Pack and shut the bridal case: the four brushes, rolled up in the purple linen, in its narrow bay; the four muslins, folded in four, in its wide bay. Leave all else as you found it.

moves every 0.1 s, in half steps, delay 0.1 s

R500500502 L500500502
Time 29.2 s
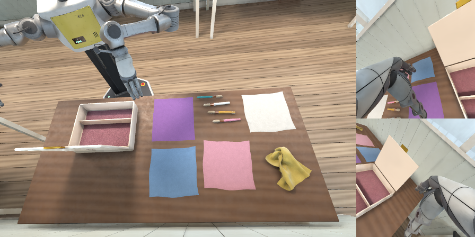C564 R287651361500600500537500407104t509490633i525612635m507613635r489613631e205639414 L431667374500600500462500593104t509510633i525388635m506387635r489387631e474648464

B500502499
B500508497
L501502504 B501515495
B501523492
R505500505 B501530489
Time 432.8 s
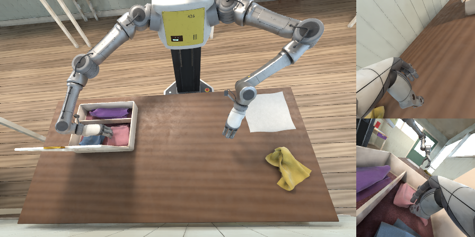C564 R373745348533594501594467501009t517538634i525563635m507563635r489564632e361673416 L547730344500600500540500592053t513483634i525415635m506414636r489414632e625648417

R504474503499500508500t499497500i500503500m500503500r500503500
R502466502499500508500t499495500i500506500m500505500r500505500
R504460503501502510500t500498500i500503500m500502500r500502500e479460519
R508456503500506512500t499495500i500505500m500505500r500505500e476448525
R511454506500510514500t500497500i500502500m500502500r500502500e473446533
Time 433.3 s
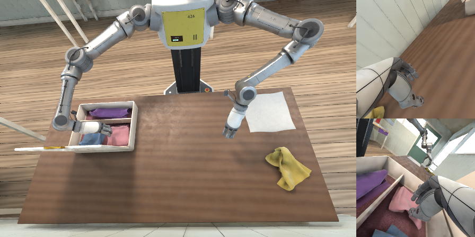C564 R374735348524597500597476499020t516533634i525569635m507569635r489569632e355663422 L547730344500600500540500592053t513483634i525415635m506414636r489414632e625648417

R515452506500512516500t499495500i500505500m500505500r500505500
R517452508502516516500t500498500i500502500m500503500r500502500
R517454508502520514500t499495500i500505500m500505500r500505500
R517458508500524512500t500498500i500502500m500502500r500502500
R515466510501526510500t499495500i500505500m500505500r500505500
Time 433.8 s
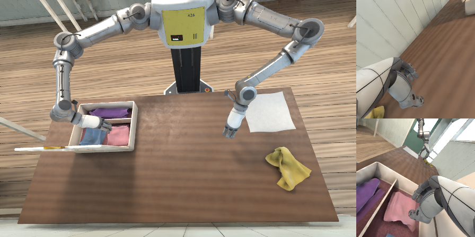C564 R377724349510599499598490485031t515527634i525574635m507574635r489575632e349651430 L547730344500600500540500592053t513483634i525415635m506414636r489414632e625647417

R513472510501526506500t500498500i500502500m500502500r500502500
R513476510501528504500t499495500i500505500m500505500r500505500
R513482510501528504500t500498500i500502500m500502500r500502500
R511484510501528504500t499495500i500505500m500505500r500505500
R509486509499528504500t500498500i500502500m500502500r500502500
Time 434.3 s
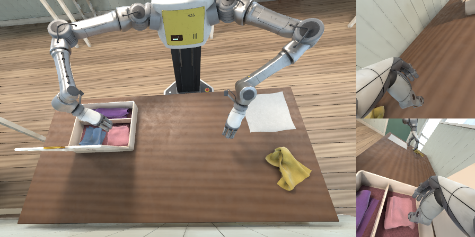C564 R380717351503600499591497459041t514523634i525579635m507579635r489580632e345642440 L547730344500600500540500592053t513483634i525415635m506414636r489414632e625647417

R509486509499526504500t499495500i500505500m500505500r500505500
R509488507502524502500t500498500i500502500m500502500r500502500
R507490507502520502500t499496500i500503500m500503500r500504500
R505492505500514502500m500502500
R503496505500510502500
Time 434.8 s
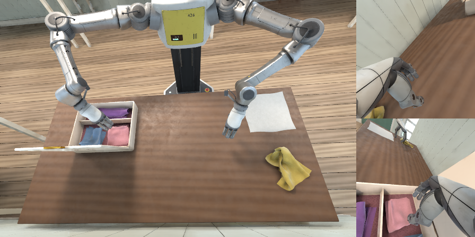C564 R382714353500600500580500440051t513518634i525584635m507584635r489585632e343637446 L547730344500600500540500592053t513483634i525415635m506414636r489414632e625647417

hold
hold
hold
B500502500
B500509500
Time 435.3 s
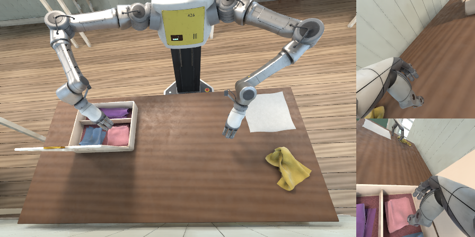C564 R382714353500600500578500437053t513516634i525585635m507586635r489586632e344636447 L547730344500600500540500592053t513483634i525415635m506414636r489414632e625647417

B500519500
B500529500
R508496503 B500538500
B499546500
B499553501
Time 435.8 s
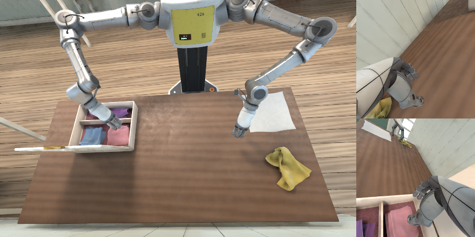C564 R400714354500600500578500438053t513516634i525585635m507586635r489586632e361636448 L565730345500600500540500592053t513483634i525415635m506414636r489414632e642647417

B500558501
B500563500
B499566500
B499567501
B499567501
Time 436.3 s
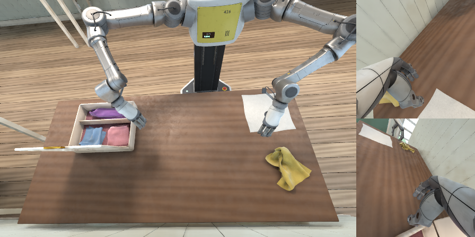C564 R435713354500600500578500438053t513516634i525585635m507586635r489586632e396636448 L600730346500600500540500592053t513483634i525415635m506414636r489414632e677647419

B499565500
B500562500
B500557501
B500551501
B499544500
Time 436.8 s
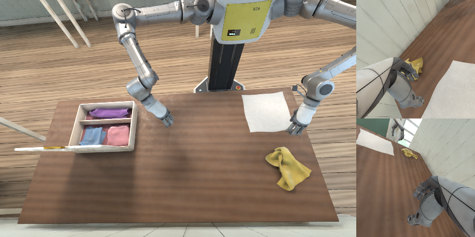C564 R468713355499600500578501438053t513516634i525585635m507586635r489586632e428636449 L633730347500600500539500592053t513483634i525415635m506414636r489414632e710647420

B499535500
B500526500
B500517500
hold
hold
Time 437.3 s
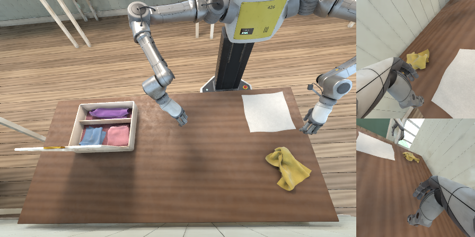C564 R481713356499600500578501438053t513516634i525585635m507586635r489586632e441636450 L646730348500600500539500592053t513483634i525415635m506414636r489414632e722647421

hold
hold
hold
R510500499500502500500 L506500501
R516502498r500499500 L508498499m500501500r500501500
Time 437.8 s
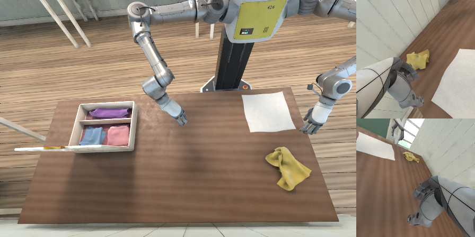C564 R480713356500600500578500438053t513516634i525585635m507586635r489586632e441636450 L645730348500600500539500592053t513483634i525415635m506414636r489414632e722647421

R529502494500506500500 L513496494500498500500
R544502490500510500500t500501500i500499500m500499500 L519496491t500499500
R561504484500512500500 L526494487500498500500i500501500m500501500
R573504482498514500500r500499500 L530494488500496500500i500502500m500502500r500501500
R579506481498514500500t500504500i500498500 L528494488t500495500i500503500
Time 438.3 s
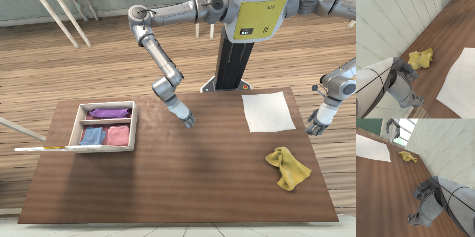C564 R494714352500600501572501430051t513517634i525584635m507585635r489585632e442638444 L651728345500600500537500593051t513483634i525416636m506416636r489415632e724645422

R581506481498514500500t501508499i500496500m500498500r500498500 L526494487500498500500t500498500i500502500r500502500
R582504479498516500500t500501500i500500501m499500500 L528494488
R582504479498516500500t500504499i500498500m500498500r500498500e521522452 L528494488500496500500m500501500
R582506479498516500500t499497500i500501500e523524451 L528492488
R582506479498516500500t500499500i500499500e528530447 L526492487498498500500r500501500
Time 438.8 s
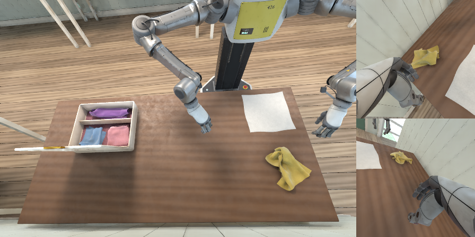C564 R514715346500600501562501422045t514522634i525582636m506583635r489583632e446642435 L658726341500600500535500594047t513481634i525417636m506417636r489417632e724643424

R580506479498514500500m500499500e532532446 L526494487498496500500t500499500i500501500m500501500
R580506479498514500500i500499500m500499500r500499500 L526496485i500502500m500502500r500502500
R580504479498516500500t500503500i500498500 L527496483500498500500t500495499i500503499m500502499
R580504479498516500500t500508499i500495499m500498500r500498500 L527496483500496500500t500499500i500502500m500501500
R580508477500516500500t500500501i500499500m500500501 L525496483t500499500
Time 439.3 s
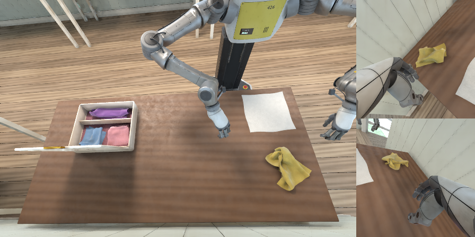C564 R538717339500600500548500412041t514523634i525580635m507581635r489582632e458652416 L666725336500600500533500595042t514478634i525420635m506420635r489419632e725641425

R580510475500516500500t500503500i500497500m500498500 L523496483500496500500m500501500r500501500
R579510473498514500500t499497500i500501500 L521498481500496500500
R575512472498514500500t500499500r500499500e561526450 L521500479500496500500t500499500i500501500r500502500
R575514470498514500500i500501500e570524449 L521500479
R575514468498514500500m500499500r500499500e573524452 L519500478498496498500m500501500
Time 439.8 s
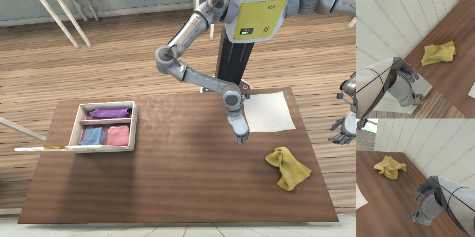C564 R558719331500600500536500407041t514523634i525579635m507580635r489580632e471659404 L671724331499600500530500595042t514478634i525421635m506421635r489420632e724640424

R575514470498516500500t500504500i500498500 L519502478498496498500t500499500
R575514470498516500500t500501500i500499500m500499500r500499500 L517502478500496500500t500499500i500501500
R573514470498514500500t500504500i500498500m500499500 L517502478500496500500t500496500i500503500e488496486
R571514471500512500500t500499500i500499500r500499500 L517502476500496500500t500499500i500501500m500501500r500501500e486496484
R560512478500512502500i501500500 L517500478498496500500e488502484
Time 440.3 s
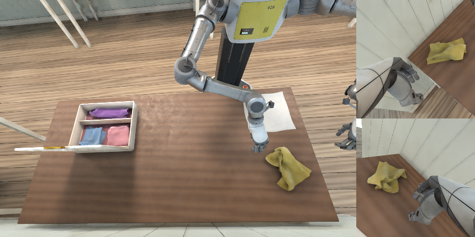C564 R580723321500600501522501402036t514525634i525577635m507578635r489579632e497666390 L677725323500600500526500597037t514475634i525423635m506422635r489421632e721639420

R547508482498510502500i500501500 L515500482498496500500
R530506488498506500500 L510500487
R517504492 L505500493
R506502497498502500500 L500500498
hold
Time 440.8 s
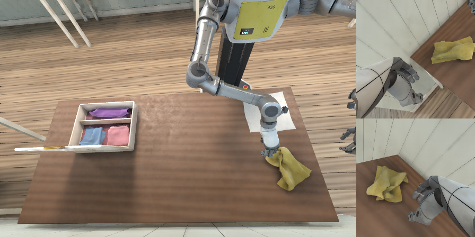C564 R588725318500600500516500401038t514524634i525578635m507578635r489579632e507668388 L680725320499600500524500597038t514476634i525422635m506422635r489422632e720640419

hold
hold
L496502499500496500500
L490502497500492500500t500501500i500499500m500499500r500499500
L483502494500488500500
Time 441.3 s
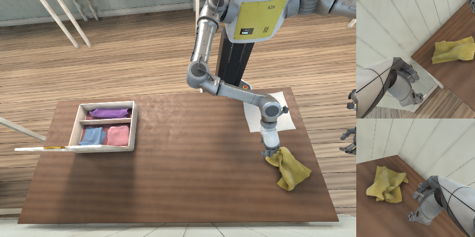C564 R589725318500600500516500401038t514524634i525578635m507578635r489579632e507668388 L679725319499600500521500598038t514477634i525422635m506422635r489422632e719640418

L477504489500484498500t500502500i500498500m500498500r500498500
L470506484500478498500t500501500
L462506481498472500500t500501500
L461506478498470500500t500501500i500499500m500499500r500499500
L459506478500470500500t500502500i500499500m500499500
